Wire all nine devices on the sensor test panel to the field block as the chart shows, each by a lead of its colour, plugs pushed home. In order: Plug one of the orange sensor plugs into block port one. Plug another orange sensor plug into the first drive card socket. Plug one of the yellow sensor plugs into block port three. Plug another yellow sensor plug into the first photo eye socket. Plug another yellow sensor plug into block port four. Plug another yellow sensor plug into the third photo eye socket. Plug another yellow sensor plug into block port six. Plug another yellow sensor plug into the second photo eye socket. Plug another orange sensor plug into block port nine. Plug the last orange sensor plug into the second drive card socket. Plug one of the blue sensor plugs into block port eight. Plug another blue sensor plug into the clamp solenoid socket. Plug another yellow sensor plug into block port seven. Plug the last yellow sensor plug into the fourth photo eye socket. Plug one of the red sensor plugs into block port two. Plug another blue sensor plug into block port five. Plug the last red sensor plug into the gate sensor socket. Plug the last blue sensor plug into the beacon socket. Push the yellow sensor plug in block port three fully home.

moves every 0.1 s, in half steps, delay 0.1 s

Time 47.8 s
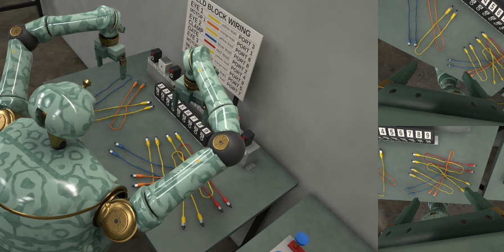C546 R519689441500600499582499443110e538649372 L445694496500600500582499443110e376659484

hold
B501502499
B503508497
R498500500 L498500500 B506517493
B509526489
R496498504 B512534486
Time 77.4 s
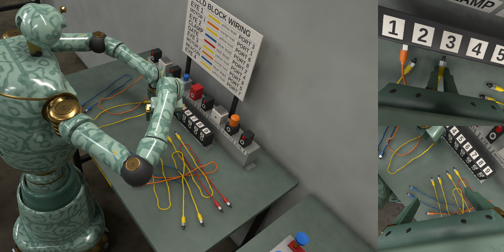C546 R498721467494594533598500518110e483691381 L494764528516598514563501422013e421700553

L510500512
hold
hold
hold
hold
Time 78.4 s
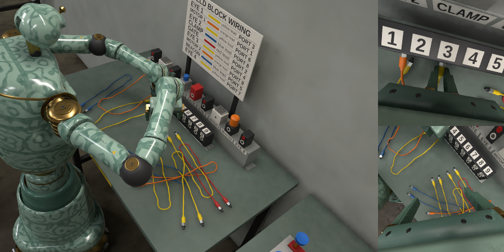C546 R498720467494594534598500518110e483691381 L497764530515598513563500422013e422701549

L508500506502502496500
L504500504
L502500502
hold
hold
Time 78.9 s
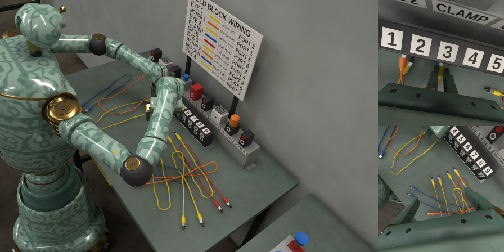C546 R498720467494594533598500518110e483691381 L497764530516598514562501422013e422701551

L504498502500500500519
hold
hold
L498500500
L496494498
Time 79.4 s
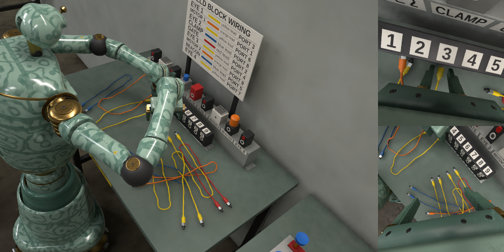C546 R498721467494594533598500518110e483691381 L498764531516598514562501422032e422701550

L490472492500500498500
L478448486500502498500
L454428490500508498500
L430420500500518500500
L408438522500530500500
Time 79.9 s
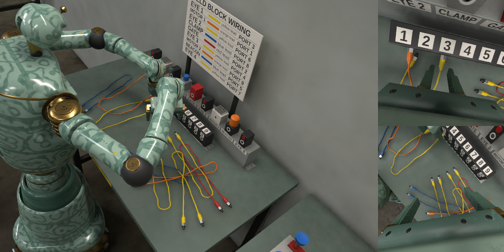C546 R498721467493594534598500518110e483691381 L494757529518597514561500421032e420694557

L396468539500538500500
L406512548500538500500
L428550548502532502500
L460572534502522502500
L486572518500510502500
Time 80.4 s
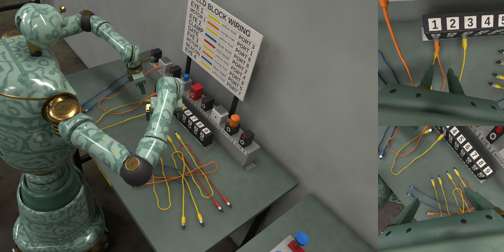C546 R498720467494594534598500518110e483691381 L470751538524597508534500406032e403692581

L496544508
L498514502
L498500500
hold
hold
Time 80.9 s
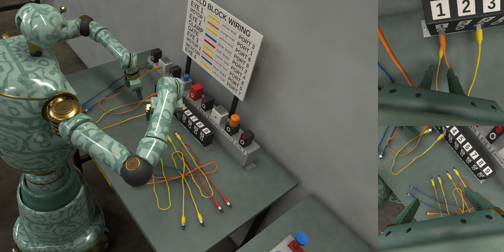C546 R498720467494594534598500518110e483691381 L468761541523597507529500404032e400699583

L498514500500496500487
L494530500500492500500
L494536500500492500500
L494536500500494500500
L496528500500496500500
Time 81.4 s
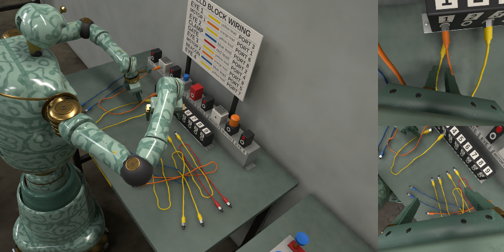C546 R498721467494594533598500518110e483691381 L467767541523597508534500406019e400702583

L498522500
L500514500
L500510500
hold
hold
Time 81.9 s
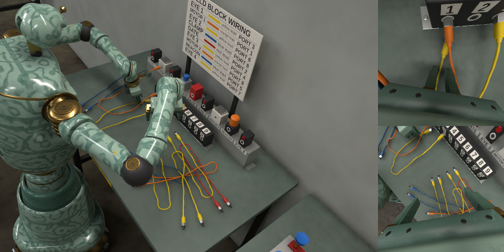C546 R498720467494594533598500518110e483691381 L467772541523597509535500406019e401705582

L498500498500500500481
hold
L498500500
hold
L496500500
L486498496
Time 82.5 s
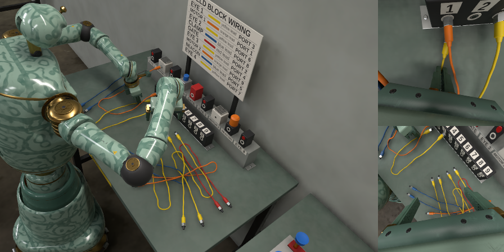C546 R498720467494594533598500518110e483691381 L467772541523597509535500406004e400705582

L470498490
L450498484
L436498480
L444498484
L462498488498500502523
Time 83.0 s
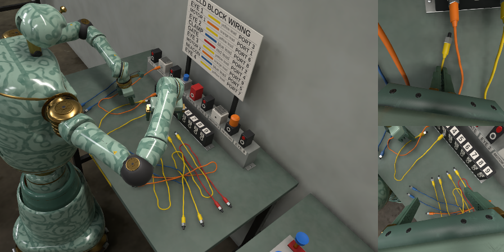C546 R498720467493594534598500518110e483691381 L457772538523597509535500406004e397704586

L480498494
L494498498500500500500
hold
L504500500
L520500508
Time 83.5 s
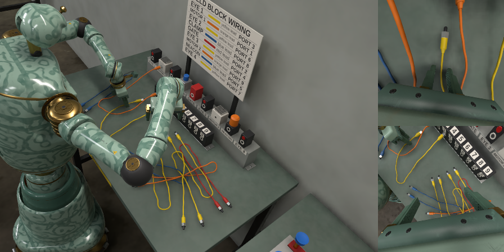C546 R498720467494594533598500518110e483691381 L452771537523597508535500406027e395704587

L540500516
L550500518
L548500518
L530502512
L510504504
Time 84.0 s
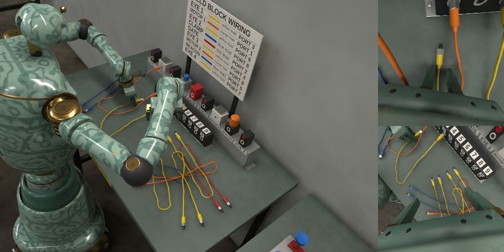C546 R498721467494594533598500518110e483691381 L462772540522597508535500406027e398705585

hold
hold
hold
L506500510502474500500
L514498518502454500500
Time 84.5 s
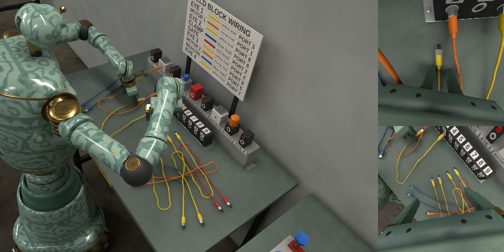C546 R498720467494594533598500518110e483691381 L463772541522597508537500407027e398705584

L522502522502466500500
L522504520
L516506516
hold
hold
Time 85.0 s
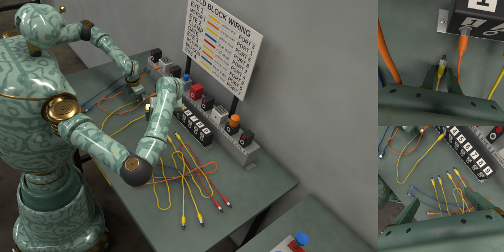C546 R498720467494594534598500518110e483691381 L467772545519597513554500416027e401704582

hold
L506500504502498498500
L508496506
L508494504500500498500
L506496504
L502502502
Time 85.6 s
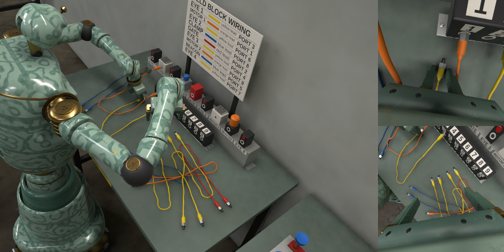C546 R498721467493594533598500518110e483691381 L469771546520597513555500416027e402704582

L500508500
hold
hold
hold
L500506500500500500473
